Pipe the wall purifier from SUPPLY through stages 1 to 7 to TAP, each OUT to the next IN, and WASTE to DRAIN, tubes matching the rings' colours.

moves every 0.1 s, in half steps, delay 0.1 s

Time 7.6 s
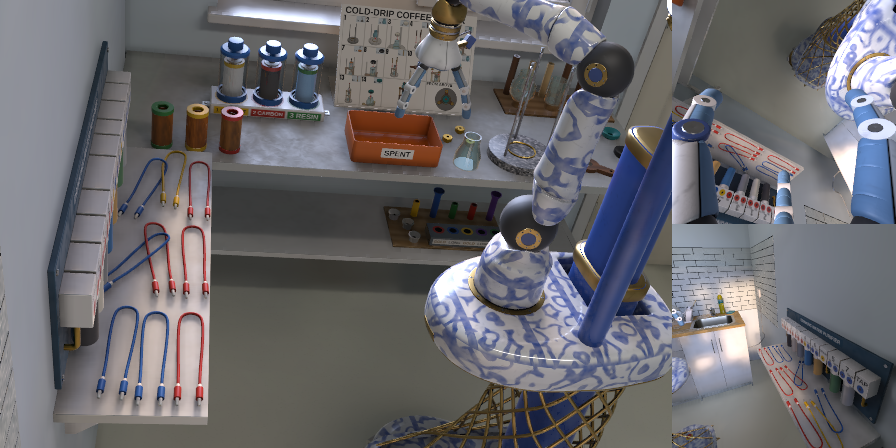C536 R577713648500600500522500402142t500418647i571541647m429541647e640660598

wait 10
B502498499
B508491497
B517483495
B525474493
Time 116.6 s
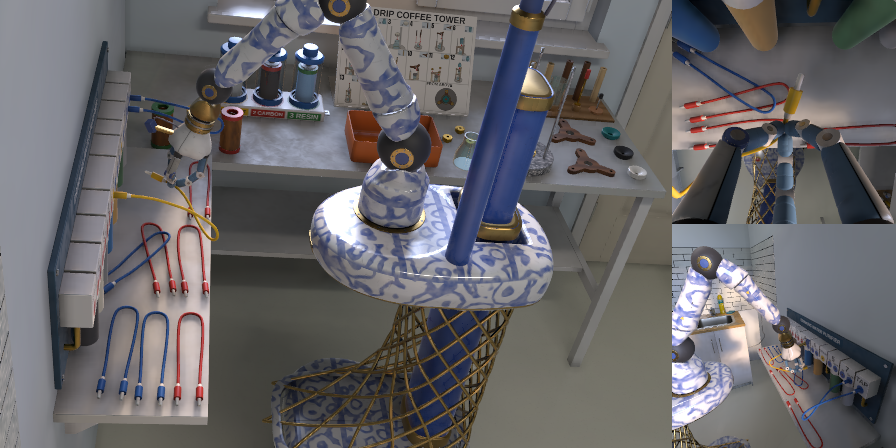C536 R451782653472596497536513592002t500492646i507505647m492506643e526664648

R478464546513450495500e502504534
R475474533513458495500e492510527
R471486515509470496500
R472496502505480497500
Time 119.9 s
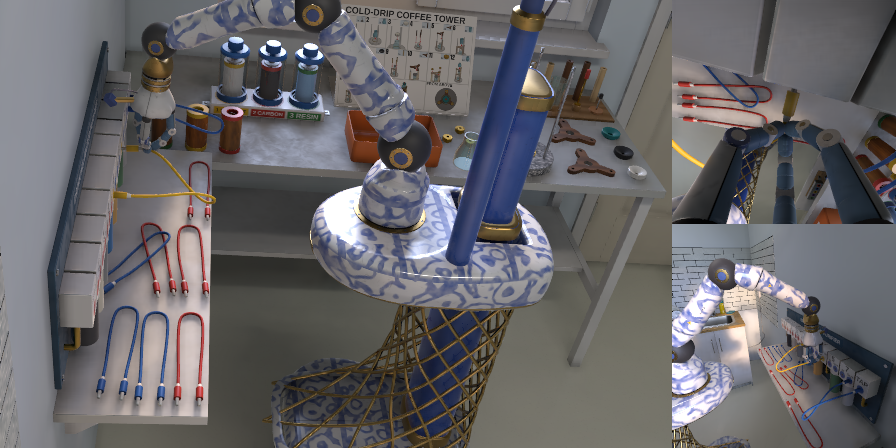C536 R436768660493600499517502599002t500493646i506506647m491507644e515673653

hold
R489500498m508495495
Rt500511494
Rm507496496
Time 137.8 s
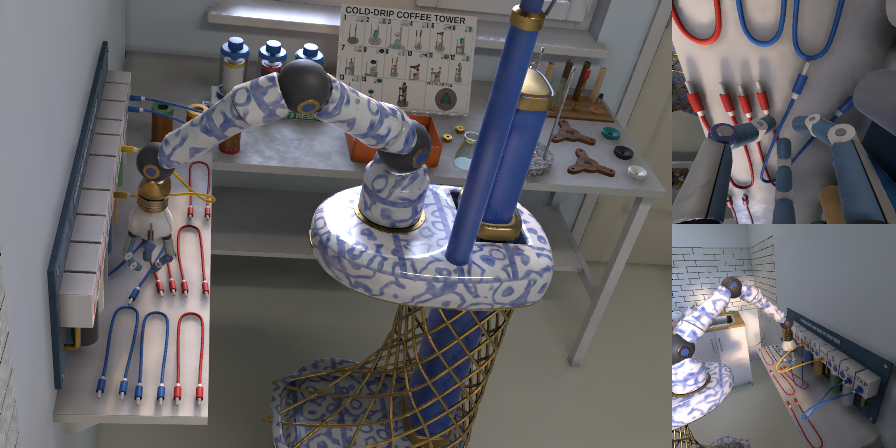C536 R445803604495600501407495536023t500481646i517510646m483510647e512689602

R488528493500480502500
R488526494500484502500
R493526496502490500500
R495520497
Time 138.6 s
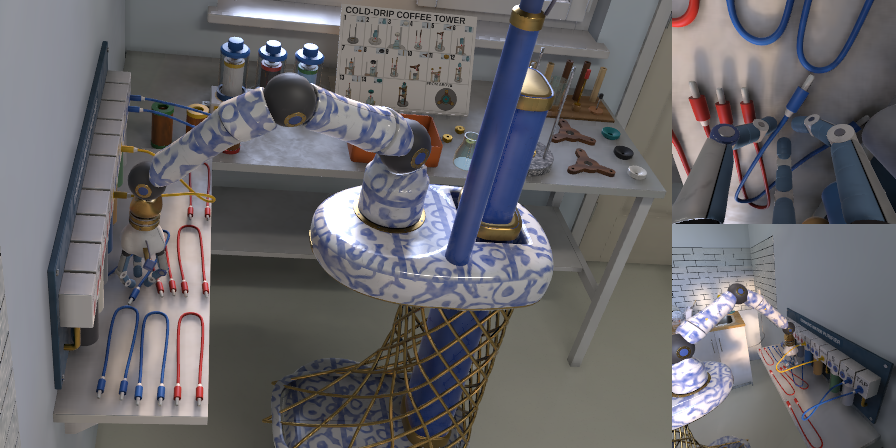C536 R442813603495600502403495522019t500483646i515509646m485509646e507696602

R504502499i498499501m502499501
Ri500500502
Rt500503501i498499501m502499501
Rt500504500i497498500m503498500
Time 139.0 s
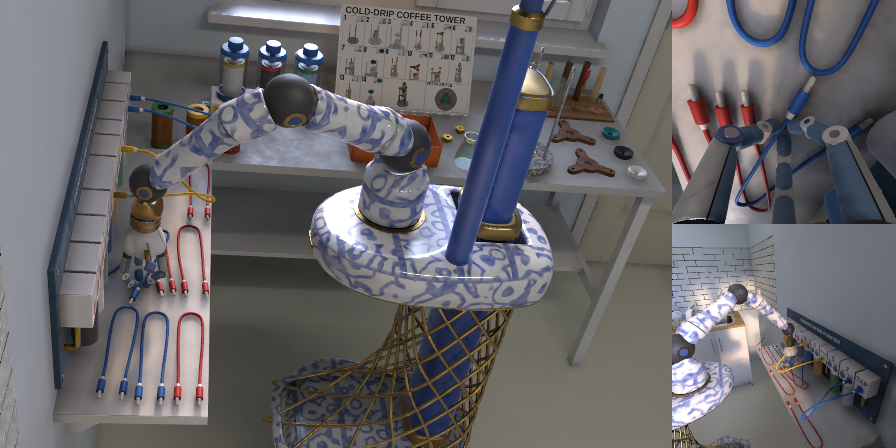C536 R443813602495600501403495522011t500486646i511507646m488507646e507696602

Rt500505500i496498500m504498500
Rt500506500i495497500m505497500
Rt500507499m506497499
Rt500503499i498498499m507496499
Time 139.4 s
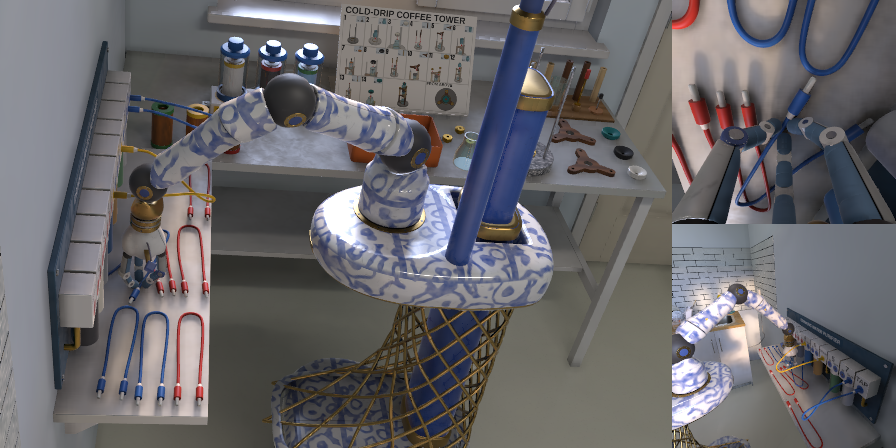C536 R443813602495600501403495522008t500488648i511507648m490507648e507696602

Rm508495498
Rm508494498
Rt500508496i492495496m508494495
Rt500516492i483490490m517490488
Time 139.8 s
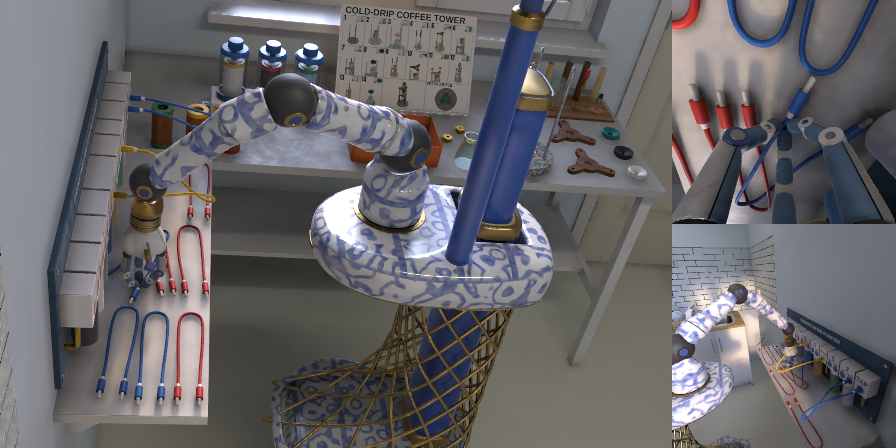C536 R443813602495600501403495522007t500488648i511507648m492505649e507696602

Rt500522487i475485482m525485480
Rt500523486i475485481m526484478
hold
hold
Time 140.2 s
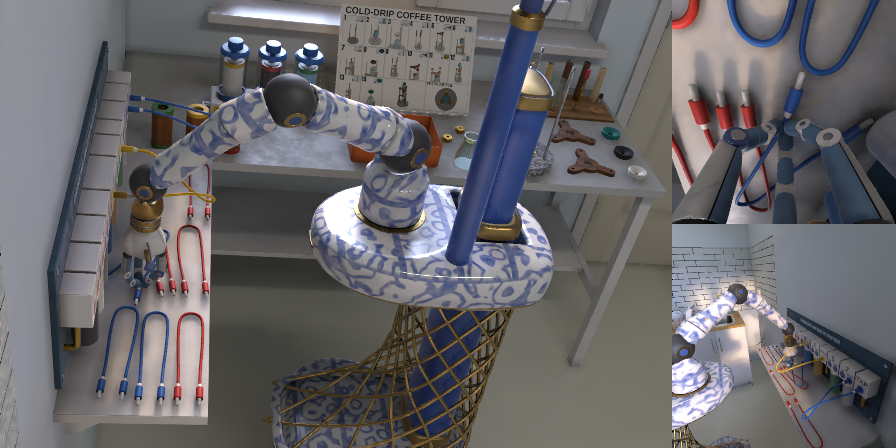C536 R443813602495600502403495522002t500490648i507505647m495506648e507696602

Rm521483481
hold
Rt500520488i479488484m519485483
Rt500510494i490494492m508492492
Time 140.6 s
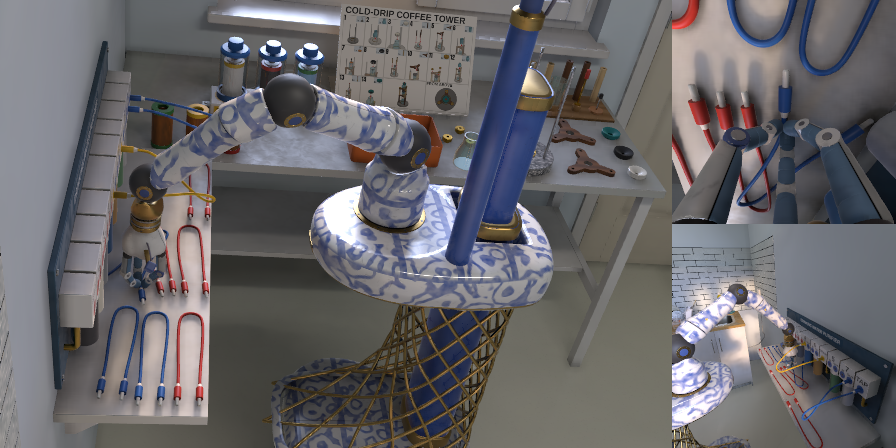C536 R443813602495600501403495522000t500490647i507504646m498506646e507696602

Rt500498498i502501499m494500499
Rt500493499i507504500m489503500
Rt500493499i508505501m488503501
Ri507504501m489503501
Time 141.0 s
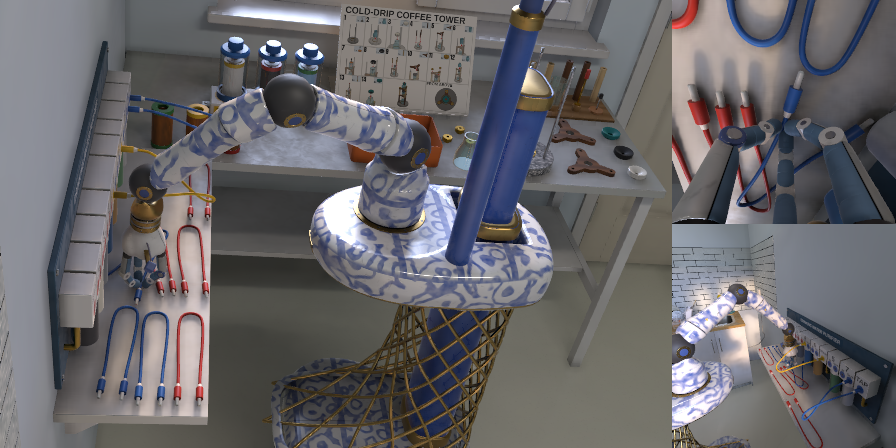C536 R443813602495600501403495522006t500487646i509505645m493506645e507696602

Rt500498500i503502501m495501501
Rt500500501m500500501
R500500502i499500500
R500502502t500501500i499499500
R500504500t500505500i495497500m504498500
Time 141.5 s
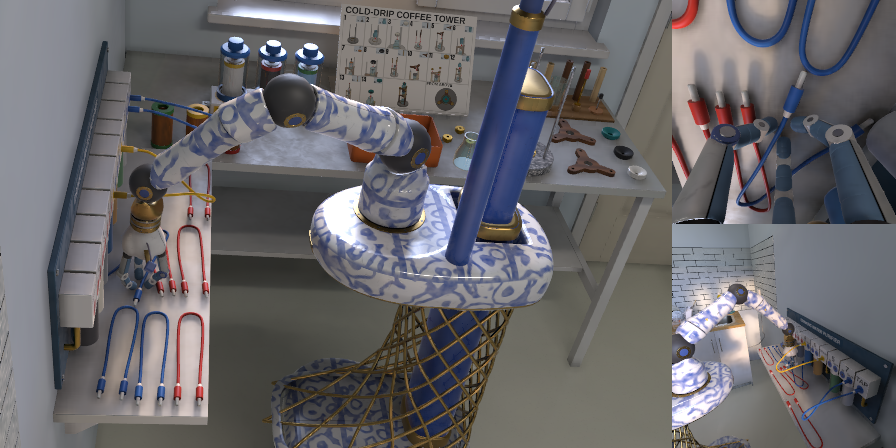C536 R443813602495600501403495522018t500483647i515509647m485509647e507696602

Rt500505500m505497500e501504496
Ri495497500m505497500
Rt500505500i495497499m506497499
Rt500505500i494497499m507496499
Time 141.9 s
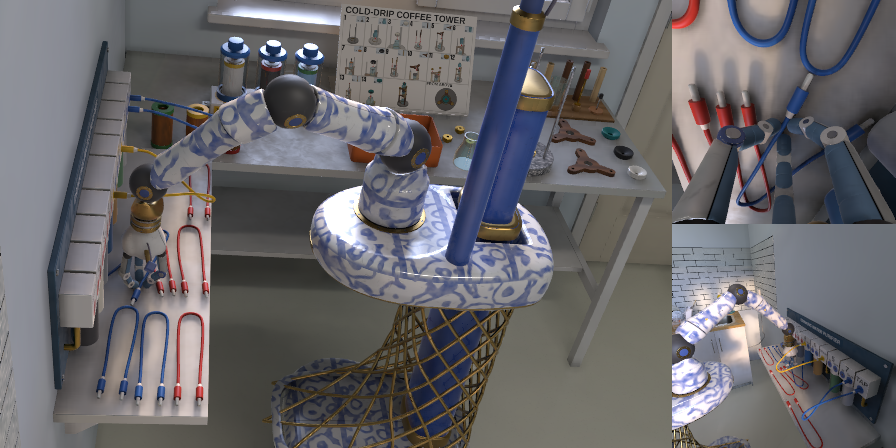C536 R443813602495600501403495522011t500487647i511506647m488507648e507697601

Rt500506499i494496499
Rt500501499i494496499m503498498
Rt500503498i497497498m505497497
Rt500511495i488492492m515492492
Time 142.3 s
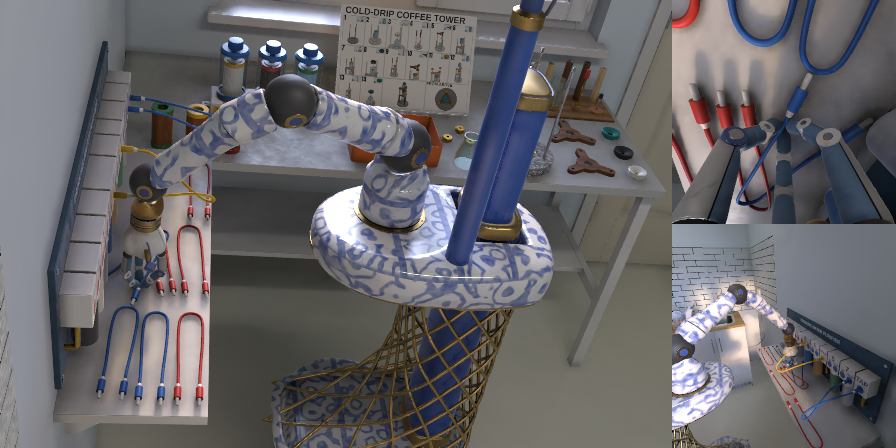C536 R443813602495600502403495522009t500487648i509506649m488507649e507696601

Rt500519491i480488486m523487486
Rt500523487i474484480m529483479
Rm526484480
hold
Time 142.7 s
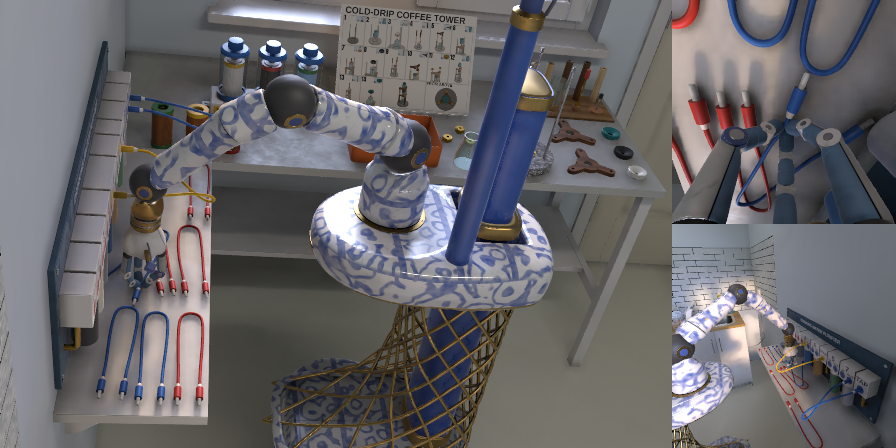C536 R443813602495600501403495522002t500490647i508506647m498506645e507697601

Rm518485484
hold
hold
R504480499
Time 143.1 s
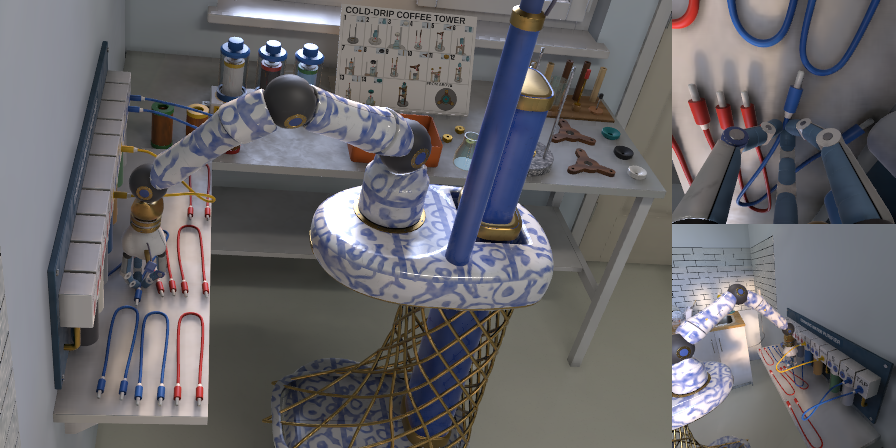C536 R443813602495600501403495522001t500490647i508505647m499506645e507697601

R509450496
R517408494
R523380493
R526366490498502499500e563426508
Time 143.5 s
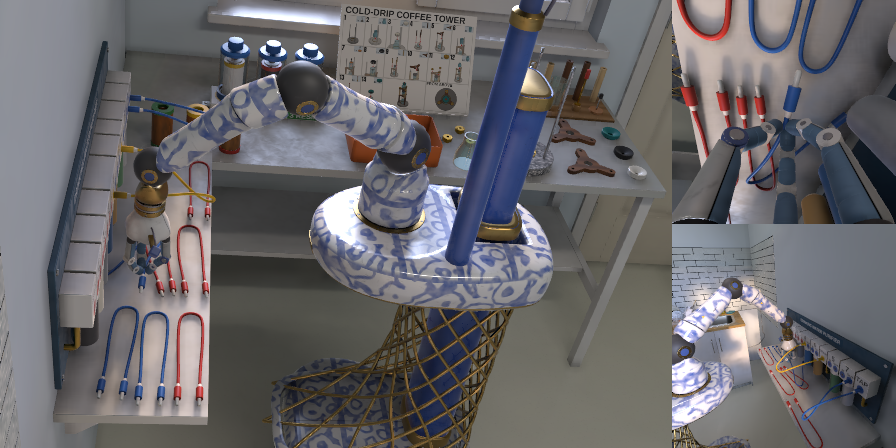C536 R445800601495600501403494522001t500490647i508505648m499506645e512689602

R527366492497504497500
R530366497494510491500
R531366503489516486500
R534366506484520483500
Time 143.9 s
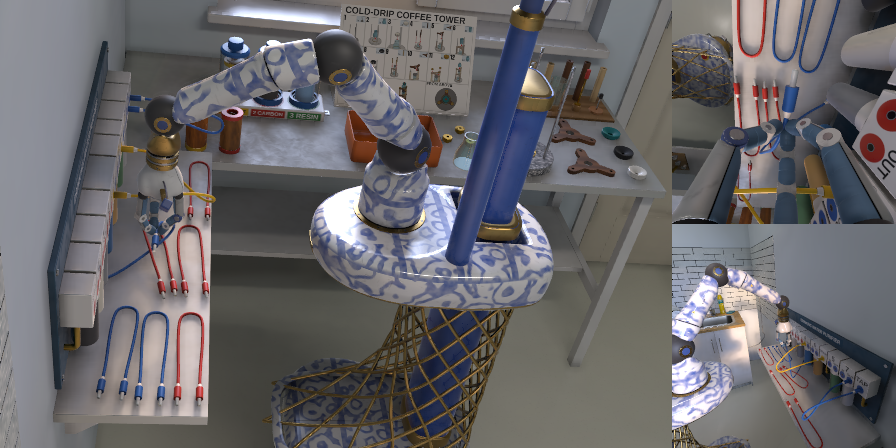C536 R451771600498600497404499527001t500490647i508505647m499506645e525674606

R537368510479524480500
R539368509479526478500
R537368510479526478500
R537368508479526478500
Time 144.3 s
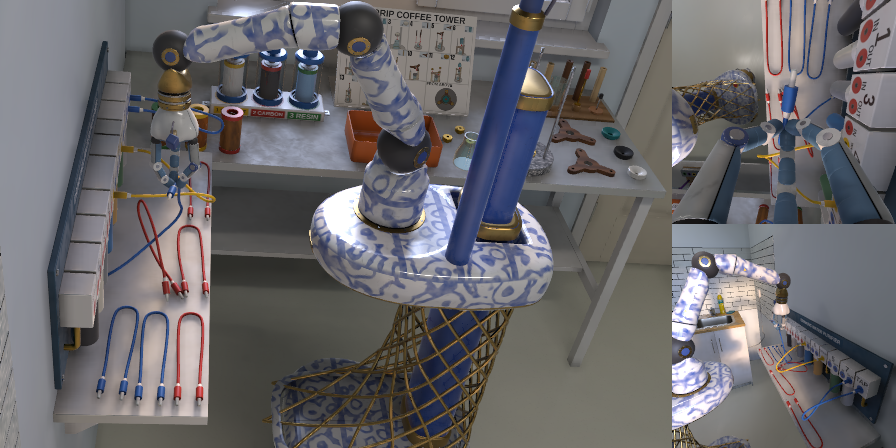C536 R459743601509598482411516542001t500490647i508505647m499506645e532665616

R539370509479526478500e520482532
R547382516479526478500e524482531
R554400520479524478500
R563434531479522480500
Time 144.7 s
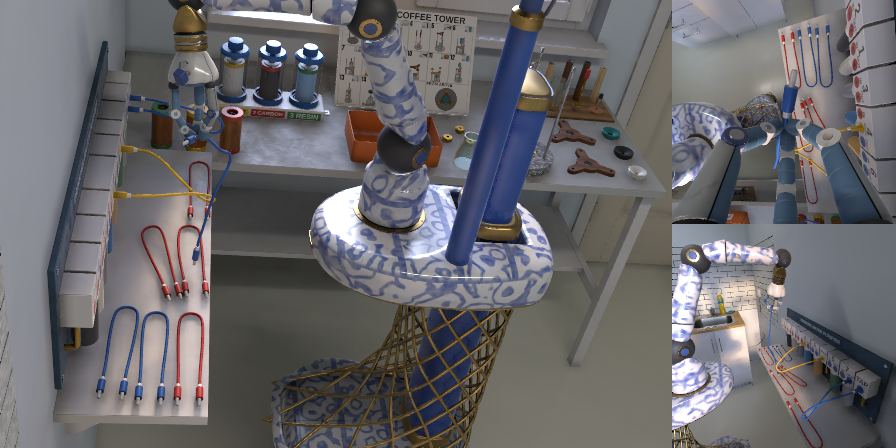C536 R468718603517592465424535554001t500490647i508505647m499506645e538660624

R568470538484520483500
R557488532487516487500
R538494522492510492500
R519498510497504495500
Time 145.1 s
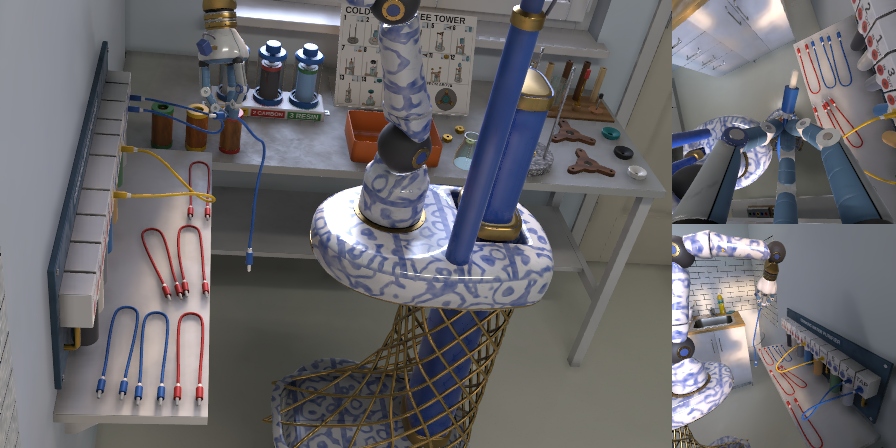C536 R481711610521585452436549559001t500490647i508505647m499506645e548655633

hold
hold
hold
hold
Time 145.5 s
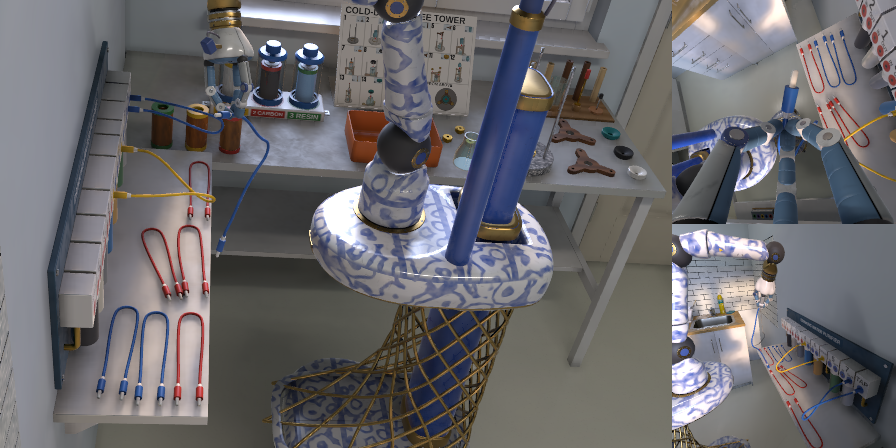C536 R482711610522585451437550559001t500490647i508505647m499506645e550654635

hold
R514500515498504499500
R528500531497510497500
R539500544495514495500
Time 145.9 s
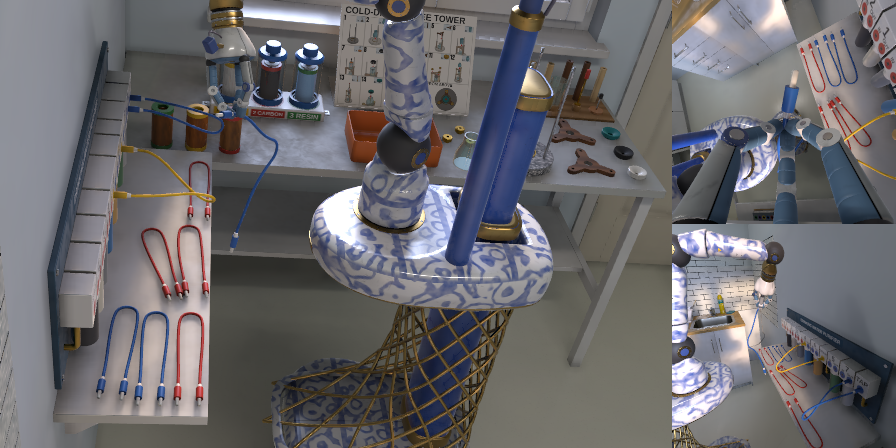C536 R484711612521584450439551560001t500490647i508505647m499506645e551654636

R542502556497518495500
R530502583503524497500
R514500612513530501500
R499500628519532504500
